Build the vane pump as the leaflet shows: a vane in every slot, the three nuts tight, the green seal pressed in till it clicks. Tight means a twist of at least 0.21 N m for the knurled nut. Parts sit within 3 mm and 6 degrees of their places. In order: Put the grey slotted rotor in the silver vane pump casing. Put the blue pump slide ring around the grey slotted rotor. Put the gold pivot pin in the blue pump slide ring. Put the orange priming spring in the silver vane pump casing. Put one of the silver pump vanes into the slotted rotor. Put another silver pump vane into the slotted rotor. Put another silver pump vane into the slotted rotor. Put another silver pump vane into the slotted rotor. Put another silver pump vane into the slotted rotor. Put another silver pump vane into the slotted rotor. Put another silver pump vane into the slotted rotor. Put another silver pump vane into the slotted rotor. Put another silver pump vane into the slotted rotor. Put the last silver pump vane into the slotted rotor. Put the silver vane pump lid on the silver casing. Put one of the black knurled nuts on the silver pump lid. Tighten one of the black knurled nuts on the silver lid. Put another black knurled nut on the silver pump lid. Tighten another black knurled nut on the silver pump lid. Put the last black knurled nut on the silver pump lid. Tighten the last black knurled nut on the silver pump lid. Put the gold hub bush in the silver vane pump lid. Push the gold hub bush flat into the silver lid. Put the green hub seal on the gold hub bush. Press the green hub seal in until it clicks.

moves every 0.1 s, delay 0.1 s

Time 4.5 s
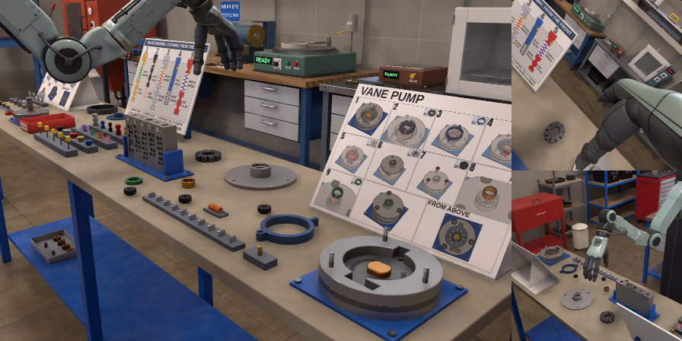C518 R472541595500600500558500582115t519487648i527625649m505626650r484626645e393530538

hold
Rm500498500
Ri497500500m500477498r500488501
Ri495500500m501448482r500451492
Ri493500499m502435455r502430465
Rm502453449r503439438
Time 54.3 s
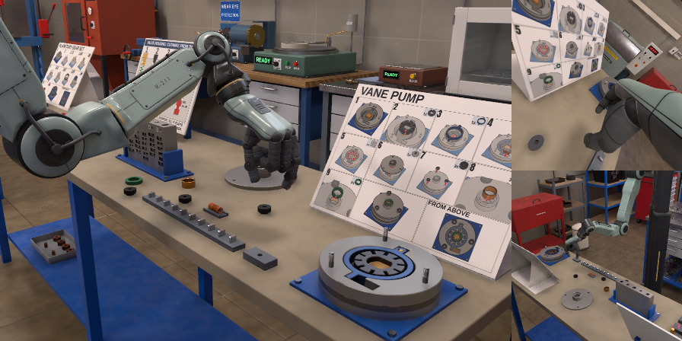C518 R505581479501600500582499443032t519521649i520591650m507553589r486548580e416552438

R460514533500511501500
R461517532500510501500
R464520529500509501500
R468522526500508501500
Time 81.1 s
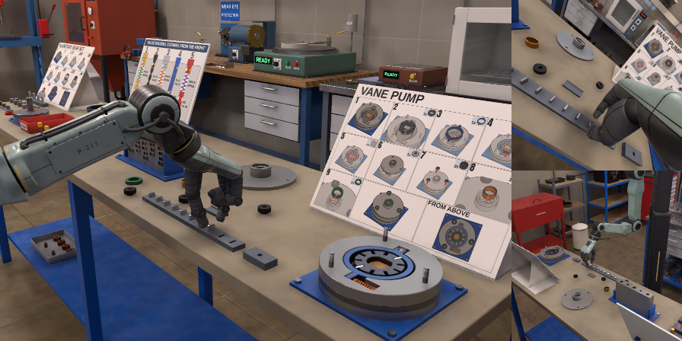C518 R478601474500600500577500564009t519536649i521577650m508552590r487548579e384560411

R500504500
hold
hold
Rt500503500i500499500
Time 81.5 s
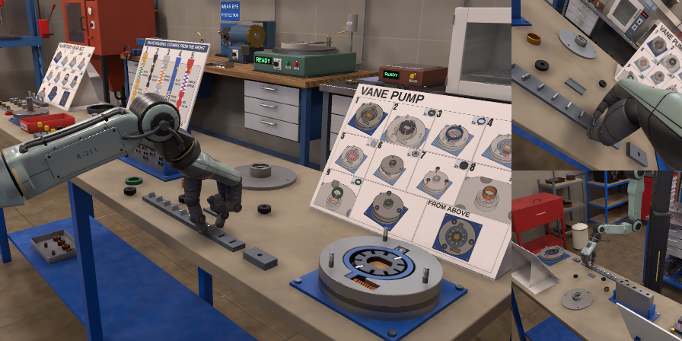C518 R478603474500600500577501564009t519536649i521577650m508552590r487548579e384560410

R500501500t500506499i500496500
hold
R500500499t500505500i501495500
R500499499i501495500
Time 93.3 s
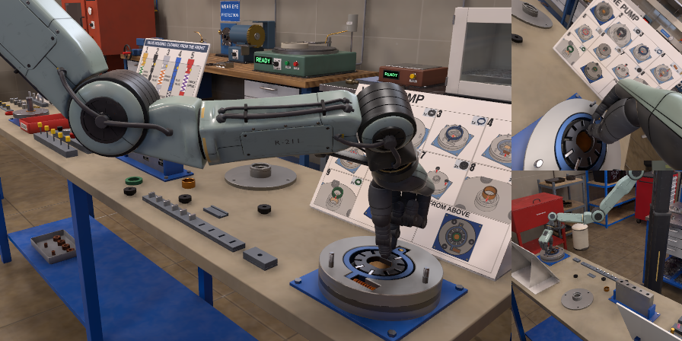C518 R554593431500600500558500581003t519540649i521571651m508554576r487552567e454534408

Rt500499500i500501500
Rt500497500i499503500
Rt500495500i499506500m500499503r500498504
Rt500496500m500497505r500497507
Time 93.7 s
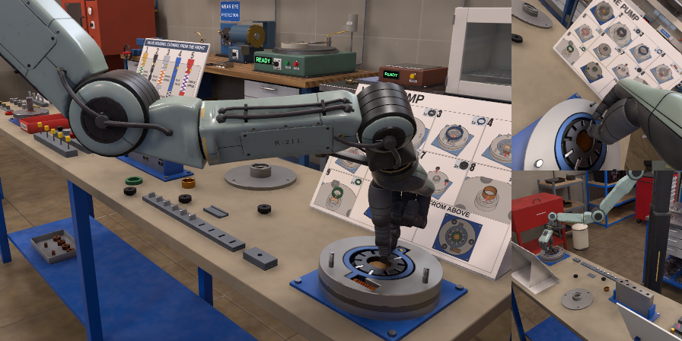C518 R554593431500600500558500581006t519538649i521572651m508554576r487552567e454534408

Rt500499500i499505500m500499509r500497508
Ri500504500r500498507
Rm499500505r500499506
R499499501m499499504r500500504
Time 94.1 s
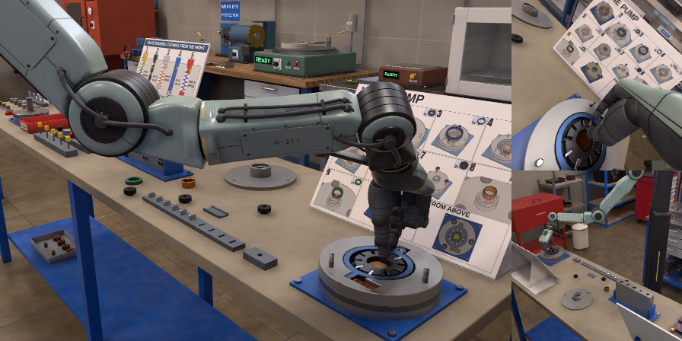C518 R553593431500600500558500581009t519536649i521576650m509552585r487548576e454534408

R496492503i499502500m500500503
R492484505i499500500m500500503
R481482512500501500500i500499500m500501502
R470485519500503500500i500498500
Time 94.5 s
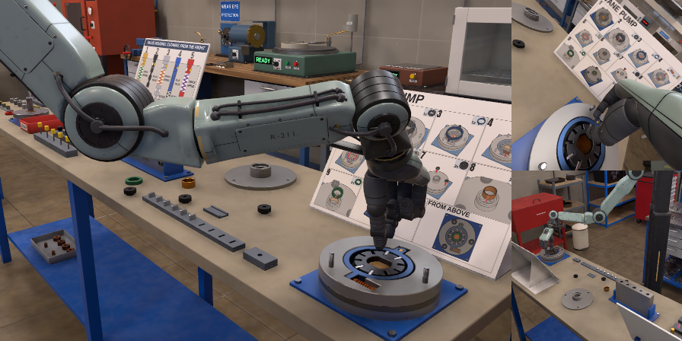C518 R551588433500600500558500581010t519536649i520578650m508552589r487548579e452536409

R463490524500503500500
R460494527500503501500
R458497528500503501500
R457499528500504501500
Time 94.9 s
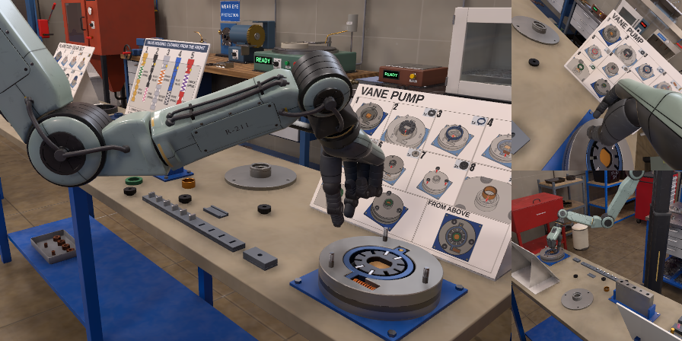C518 R534584444501600500562500578009t519536649i521576650m508552590r487548579e438546413

R457501528500504501500
R457503528501503501500
R458504527501503501500
R458504527500503501500
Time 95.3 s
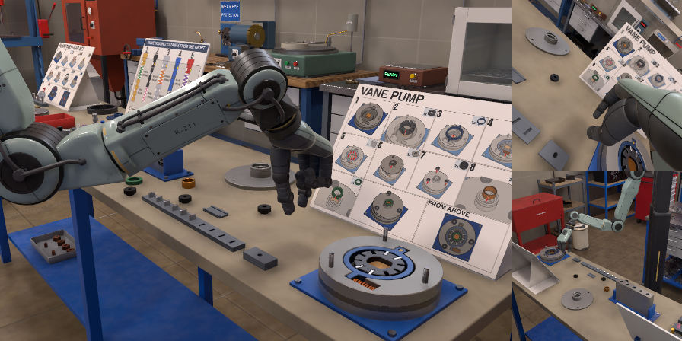C518 R515584456501600500567500574009t519536649i521576650m508552590r487548579e420554417

R458505527500503501500
R458506527500504501500
R458507527500503501500
R459508527501503500500
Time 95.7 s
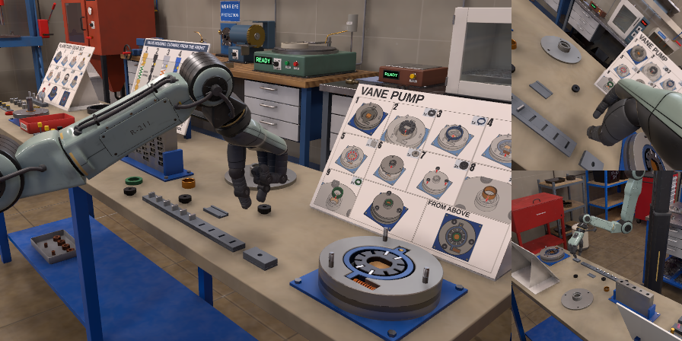C518 R496587468500600499571501570009t519536649i521576650m508552590r487548579e404558418

R459510527501503500500
R459512527500503501500
R461515525500503501500
R463518524501503500500
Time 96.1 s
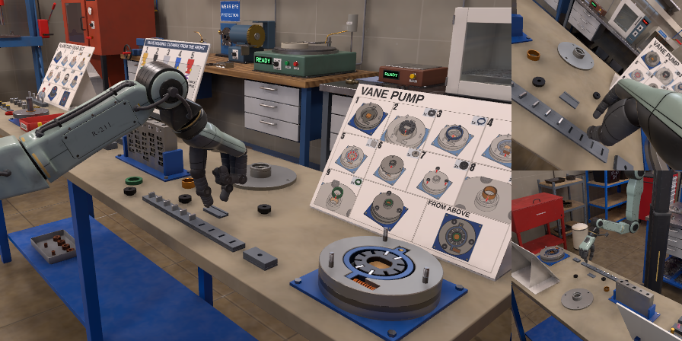C518 R478591480500600499575501567009t519536649i521576650m508552590r487548579e391560414

R472520518501502500500
R483521510
R492518505501501501500
R497514502
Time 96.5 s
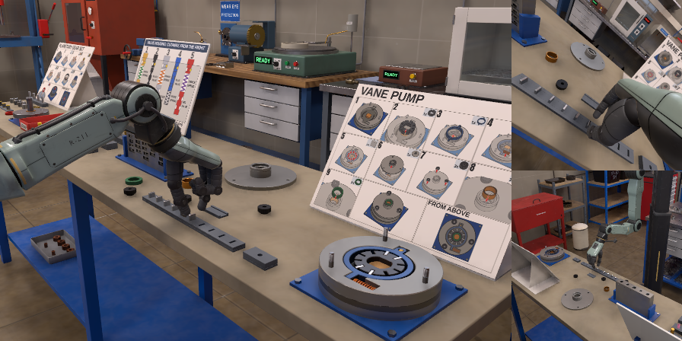C518 R467600487500600499576500565009t519536649i521576650m508552590r487548579e384560410

R500508500
hold
hold
hold
hold
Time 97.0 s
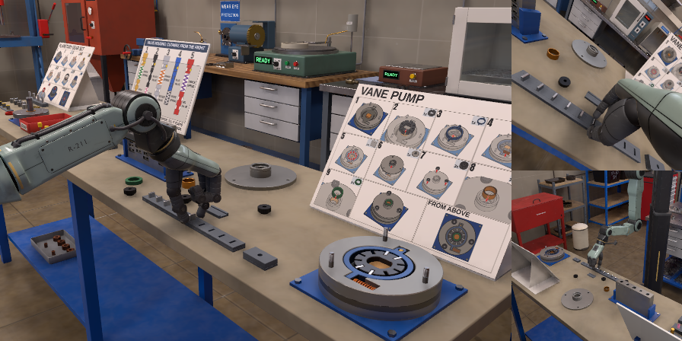C518 R467603487499600500577500564009t519536649i521576650m508552590r487548579e383560409

Rt500504500i500497500
R500501500t501506500i501494500
R500500500
Rt500506500i501494500
R500499500t500506500i501494500
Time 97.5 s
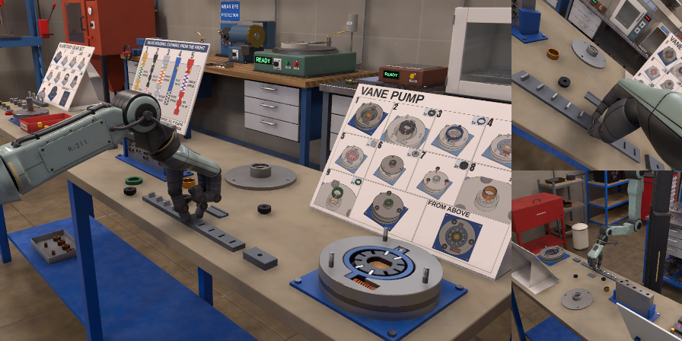C518 R467603487499600500577500564002t520541649i521572651m508552590r487548579e383560409

R500498500t500503499i500496499
R500494500t501506497i501493497m500500497r500500498
R502489499t501508497i501492497m500499496r500500496
R509483493500503500500t501510497i501491497m500500496
